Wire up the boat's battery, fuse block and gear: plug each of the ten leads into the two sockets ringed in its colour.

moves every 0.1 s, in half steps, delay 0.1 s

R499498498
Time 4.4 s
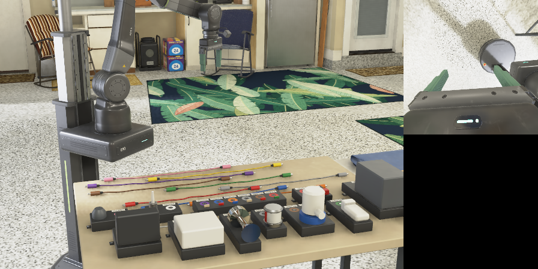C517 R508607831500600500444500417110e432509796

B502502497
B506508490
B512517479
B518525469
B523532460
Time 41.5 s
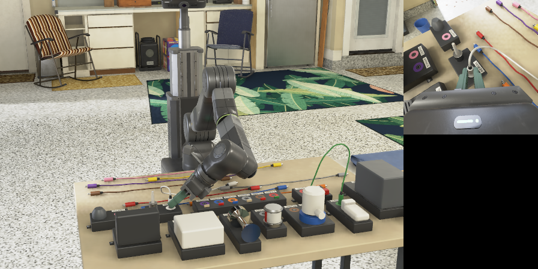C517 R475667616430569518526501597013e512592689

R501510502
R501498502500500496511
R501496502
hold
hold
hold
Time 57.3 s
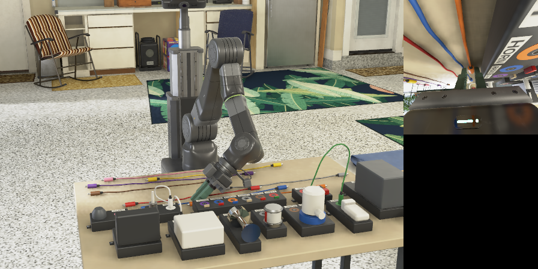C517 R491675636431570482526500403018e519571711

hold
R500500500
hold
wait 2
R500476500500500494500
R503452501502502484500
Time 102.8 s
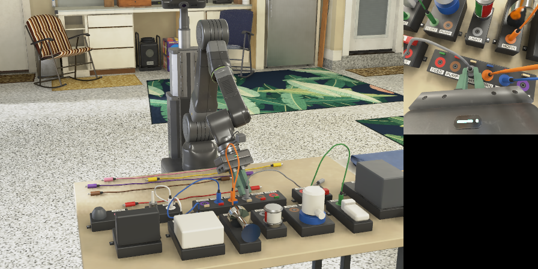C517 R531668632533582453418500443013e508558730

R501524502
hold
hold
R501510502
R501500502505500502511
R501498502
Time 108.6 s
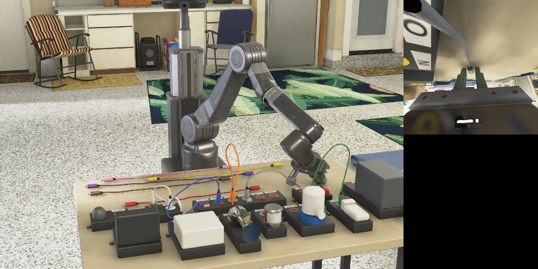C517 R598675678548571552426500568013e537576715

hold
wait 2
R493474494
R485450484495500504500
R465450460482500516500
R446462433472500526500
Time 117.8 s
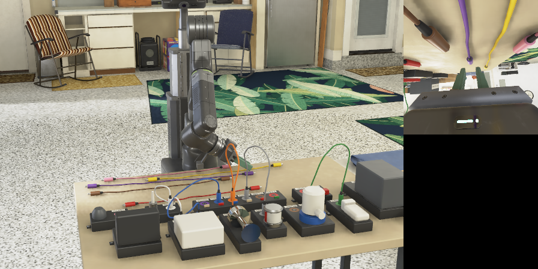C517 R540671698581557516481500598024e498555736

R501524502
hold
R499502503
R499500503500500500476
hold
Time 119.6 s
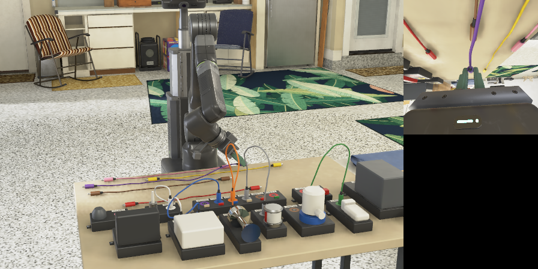C517 R533663688561575526460500592013e500553740

R454470432471454542500
R455472430468454539500
R455474430465454536500
R455476430461454533500
R455476430458454530500
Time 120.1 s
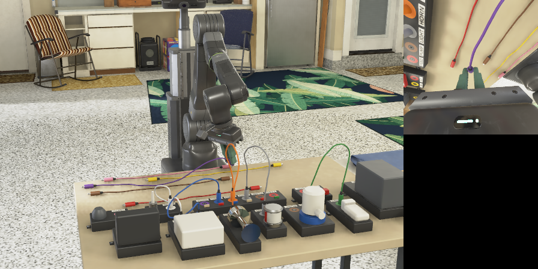C517 R521654668517597519425500566013e505554739

R454478428456454526500
R454480428455454522500
R456486427454452518500
R457490424450452515500
R456500423450454509500
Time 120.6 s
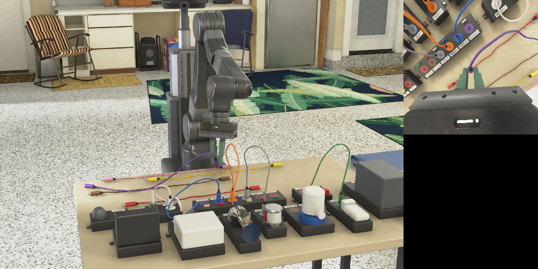C517 R508648648495598480404501528013e505553743

R461512423450456505500
R472538429462466502500
R482562438475478501500
R492566454487488501500
R499558470496496500500
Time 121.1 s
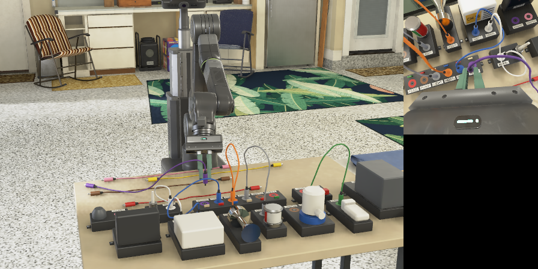C517 R500655627504583445400500493013e502555736

R499534487
hold
hold
hold
R501500502
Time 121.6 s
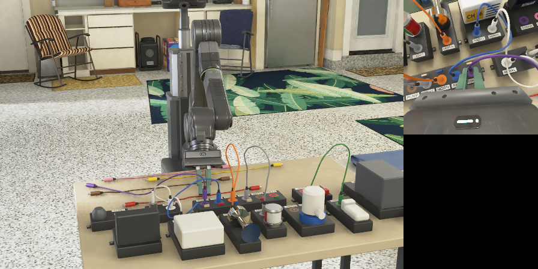C517 R500663623505582443400500492013e502558729

hold
hold
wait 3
R500496504
hold
hold
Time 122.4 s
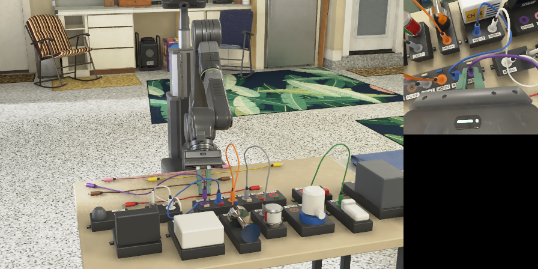C517 R500663623505582443400500492013e502558729

hold
R498504501
R498508501
R498512501
R501516502
R501518502
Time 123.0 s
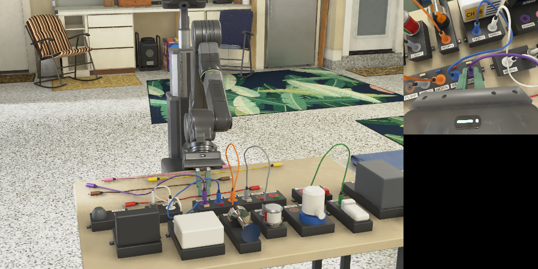C517 R500665623505582443400500492013e502558728

R501520502
R501526502
R501530502
R500526500
hold
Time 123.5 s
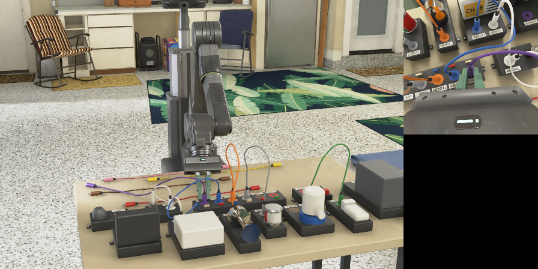C517 R500668623505581441400500492013e503559726

hold
R500510500
R501500502504500500511
R501498502
hold
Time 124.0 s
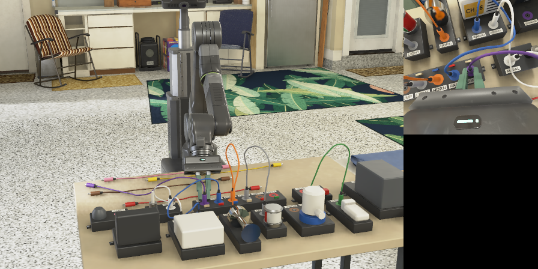C517 R500668623505581442400500492013e503559727

hold
hold
hold
hold
hold
R498476516504498500500
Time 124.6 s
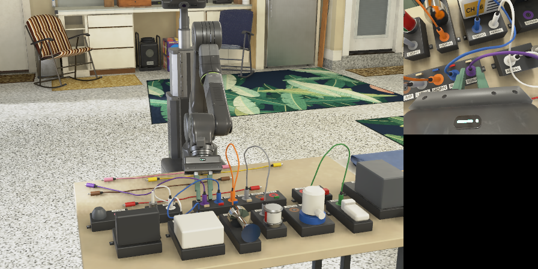C517 R500668623505582443400500492024e503559727

R490456534509494501500
R467456547520486503500
R443468553532476505500
R424478554540470508500
R413488556543468511500
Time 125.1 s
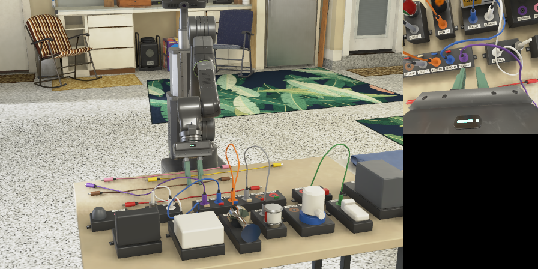C517 R491659634509591460402500478024e498555734

R405496555545468515500
R400500552543468517500
R400504551542470520500
R400504551542468524500
R399506549541468527500
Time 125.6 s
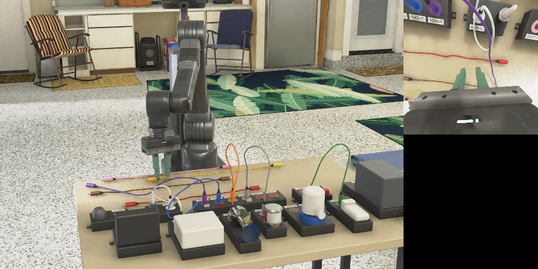C517 R464658648500600500413500450024e491558728

R399508549537468528500
R399508549536468531500
R399506549535468534500
R398508547531468535500
R400510546530468538500
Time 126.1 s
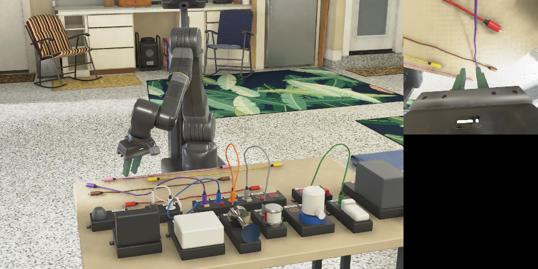C517 R437660660469591528433500426024e485563720

R400512546528468538500
R402512545524468540500
R407512543520470539500
R420516538518474534500
R444526527512480525500
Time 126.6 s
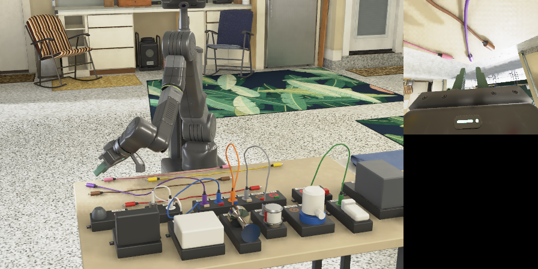C517 R410663672432566533456500410024e480566717

R467532515506486515500
R488522507
R498506505499498503500
R501498504
hold
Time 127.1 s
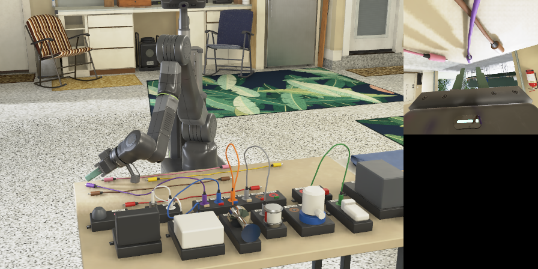C517 R404669675424558529464499407024e475569714

hold
R499514503503500501500
R500530504
R500532504
R501522502
R501512502
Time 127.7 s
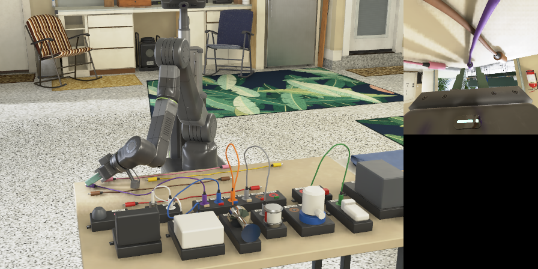C517 R404674675423557530464500407024e474571711

hold
hold
R503496503500500500476
hold
R501498502
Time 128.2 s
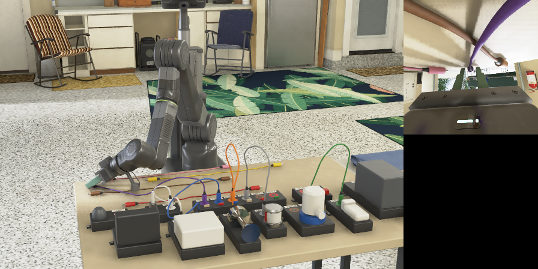C517 R404675675423557530464500407024e474572710

hold
hold
hold
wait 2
R507476495499502496500
R512454482496502491500
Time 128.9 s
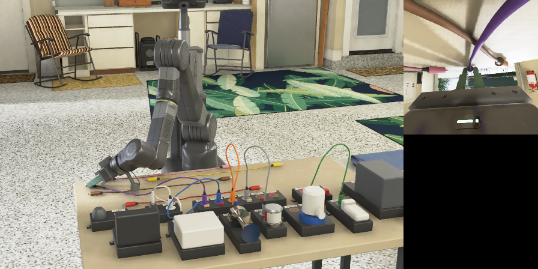C517 R404675675424557530464501407012e474571711

R528452457489504478500
R543464429485506467500
R555474410482506460500
R560480401480508456500
R563482398480508454500
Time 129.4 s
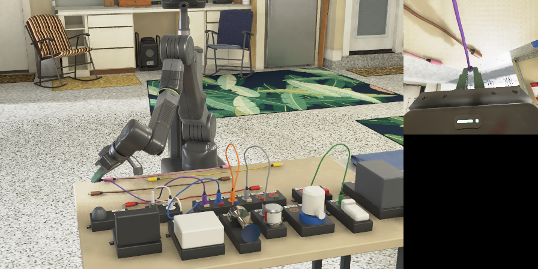C517 R412665660441576526460500408012e478569713

R563486400477508453500
R562486400475508454500
R562488400475508454500
R561490398476508456500
R559490399474508456500
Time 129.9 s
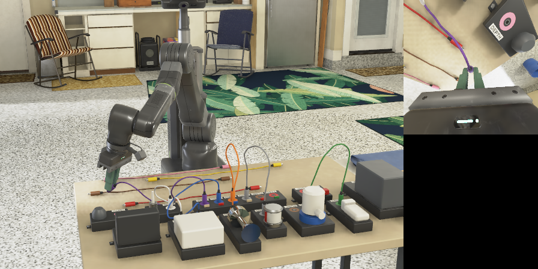C517 R430662631481598511453500412012e478575705

R559490399473508455500
R560492401473508455500
R561494398472510457500
R560496401472510457500
R556498407474508461500
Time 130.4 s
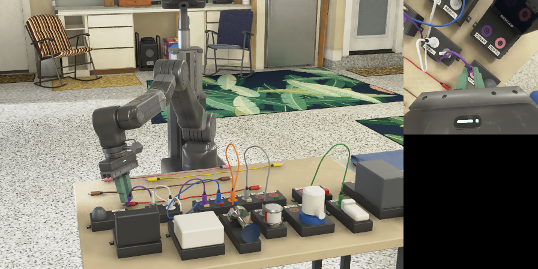C517 R447659603522597487447500415012e473588694

R547504419476508466500
R535516441483506474500
R521526466489504483500
R509522486
hold
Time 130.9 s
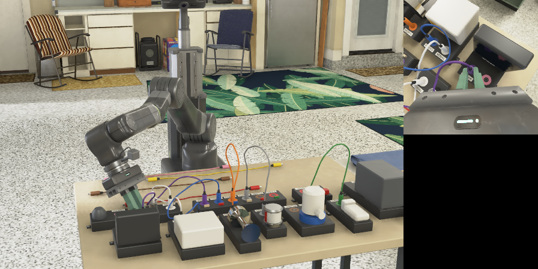C517 R458662583546583469443500418012e470600686

R499500503500502500500
hold
hold
hold
R501502504
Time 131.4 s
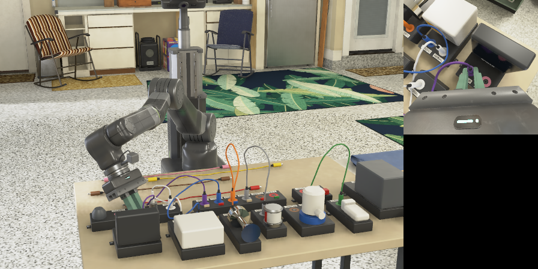C517 R458663582546582468442500418012e470600686

R501506504
R501510504
R501512504
R501508504
hold
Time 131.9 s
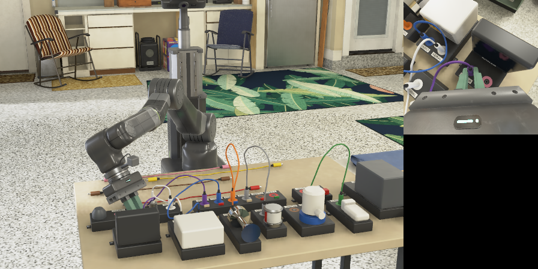C517 R458666583546582467442500418012e470600686

hold
R501512502
R501522504
R501526504
R501528504
hold
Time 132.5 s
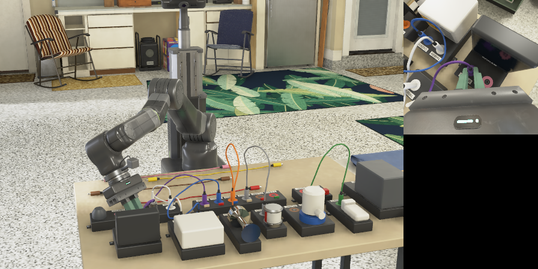C517 R458668583547582466442499418012e469601686

R501524504
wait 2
R501510504
R501498504503500503512
R501496504
hold
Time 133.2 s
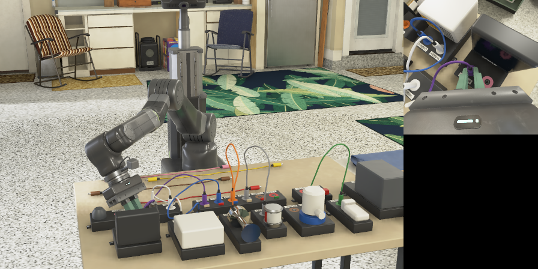C517 R458668583547582467442500418012e469601686

hold
hold
hold
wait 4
R503496501
hold
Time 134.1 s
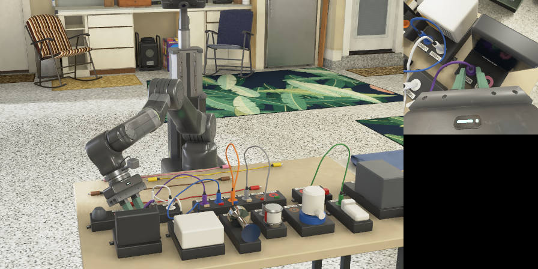C517 R458667583546582467442500418024e470600686

hold
hold
R490478513503498503500
R477458524506494509500
R464454540512486519500
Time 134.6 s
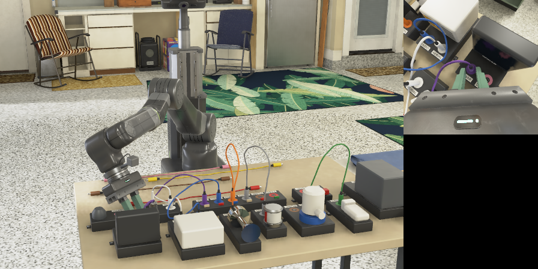C517 R457664584545584469443500418024e470600686

R456464556519480531500
R451476571523474541500
R451486584522472545500
R451496588521472548500
R449498589517470549500
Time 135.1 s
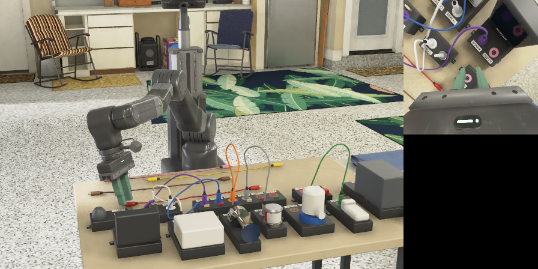C517 R444658602518598492462500408024e472594690

R449502589515470550500
R449504589514472551500
R451506588510472552500
R451506588508470553500
R452506590506470554500
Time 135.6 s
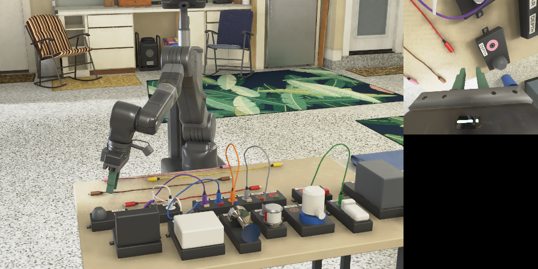C517 R429659625472596503488499401024e479577703

R451508588502472555500
R453510587498472555500
R454512585496472551500
R459514576496474545500
R466516565493476537500
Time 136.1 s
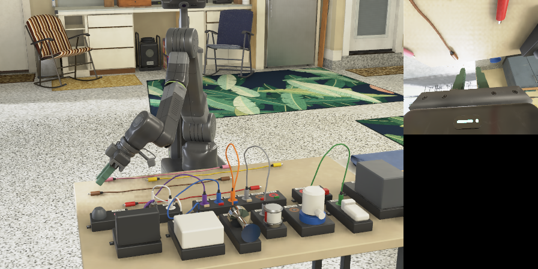C517 R416662649431571490515500401024e482564720

R477524546493482526500
R488532529496488517500
R494522513497494510500
R498506505
hold
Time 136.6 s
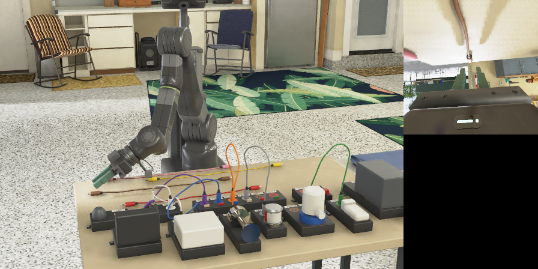C517 R411668657421557478527500404024e476563723

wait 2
R500516500
R498532501502500499500
R498532501
R500522500
R501512502
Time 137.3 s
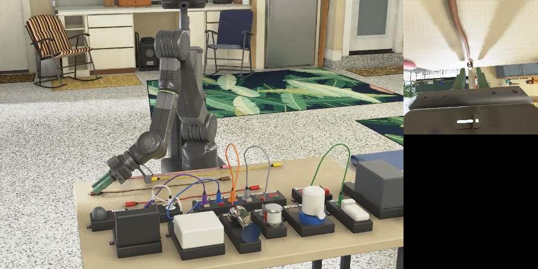C517 R410673657421558479527500404024e474566719

hold
hold
R501498502500500500476
hold
hold
hold
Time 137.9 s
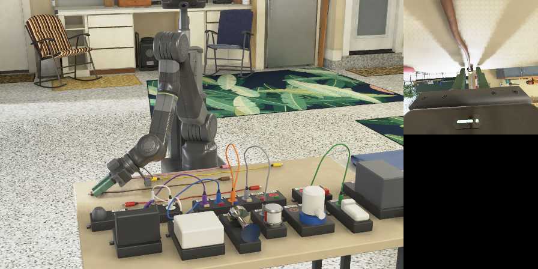C517 R410675657421558479527501404021e473567718

hold
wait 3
R507472502499506498500
R515448500500512496500
R535438497502522488500
R555440493503532480500
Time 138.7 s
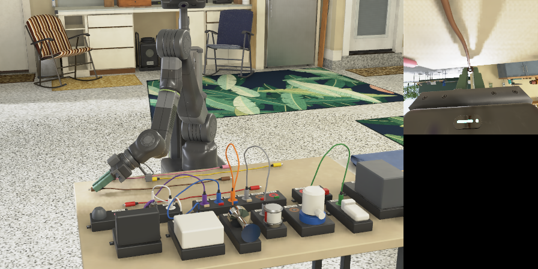C517 R412668657422560484520500402013e479563722

R577444489502542473500
R590448488501548470500
R595452486498550468500
R596452488496550467500
R598452487492550469500
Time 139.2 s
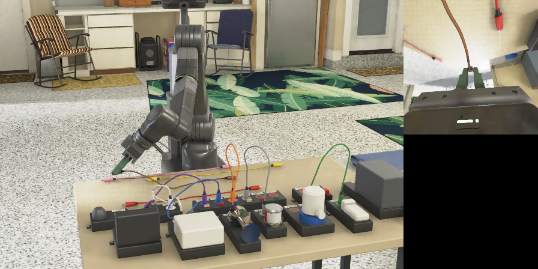C517 R432655654437577510484499401013e489561722

R597454485490550470500
R597458485486550471500
R600462486483550472500
R602466485481550473500
R601470484479552474500
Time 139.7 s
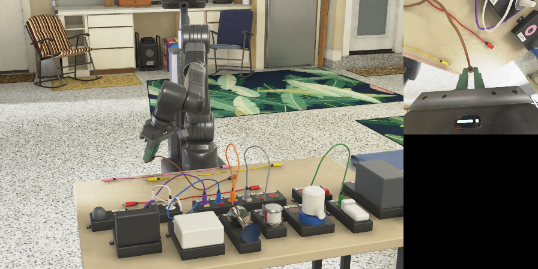C517 R459644649469593522441499419013e494561723

R603476483476552477500
R604482485473550481500
R604488485472550483500
R603494483471550486500
R605502482470550488500
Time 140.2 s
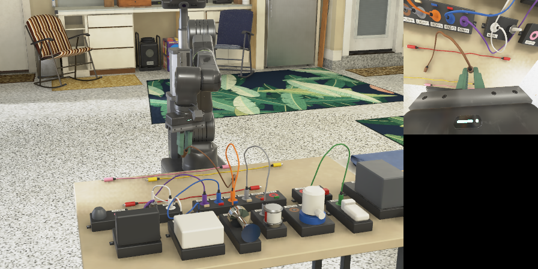C517 R487638645496600507411499455013e499557730

R605508482468550491500
R603514483468550495500
R601516484469550497500
R599522484468550500500
R595526484467548502500
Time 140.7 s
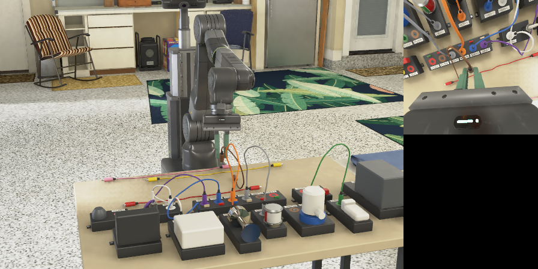C517 R516641640499598479400499501013e507554739

R593534485468548506500
R588542484470546510500
R570554487472542511500
R545564493476538510500
R521562498483528507500
